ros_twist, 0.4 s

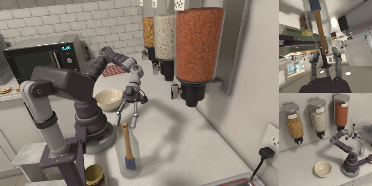R 136 -182 211, -40 -75 -53, 88 -47 0, 40. Camera 120 -591 542, 14 86 -50, 97 -21 -8

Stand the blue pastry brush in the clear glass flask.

twist: {linear: {x: 0.001, y: 0.001, z: 0.051}, angular: {x: 0.00, y: 0.00, z: 0.00}}
gripper: {position: 0.040}
